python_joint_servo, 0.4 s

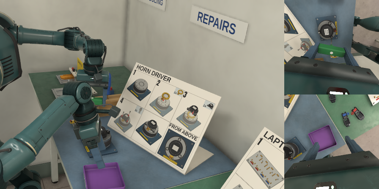R joints 27 64 -21 128 -121 102 50, 407 -333 146, 32 -10 -94, -15 -99 5, 85. L joints 85 6 -79 91 85 -101 166, 409 -50 177, 0 0 -100, -99 14 0, 75. Torso joints 381. Base. Camera 293 -1089 707, 25 87 -42, 97 -24 9
right.servo_j([0.480, 1.109, -0.359, 2.240, -2.120, 1.776, 0.868])
right.gripper.move(0.085)
left.servo_j([1.479, 0.105, -1.377, 1.588, 1.486, -1.756, 2.893])
left.gripper.move(0.075)
torso.move(0.381)
base.move(0.000, 0.000, 0.000)

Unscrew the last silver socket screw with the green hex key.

left.servo_j([1.485, 0.103, -1.370, 1.588, 1.488, -1.763, 2.834])
left.gripper.move(0.066)
